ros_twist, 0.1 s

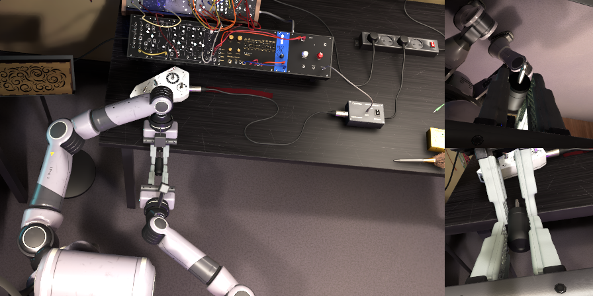R 431 227 820, 64 70 -32, 74 -68 -1, 26. L 459 258 820, -29 -33 -90, 74 -67 0, 24. Camera 16 -229 2347, 36 23 -90, 73 -67 12

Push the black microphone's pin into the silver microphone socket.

right_twist: {linear: {x: 0.000, y: 0.000, z: 0.000}, angular: {x: 0.00, y: 0.00, z: 0.00}}
right_gripper: {position: 0.000}
left_twist: {linear: {x: 0.003, y: -0.002, z: -0.007}, angular: {x: 0.00, y: 0.00, z: 0.00}}
left_gripper: {position: 0.060}
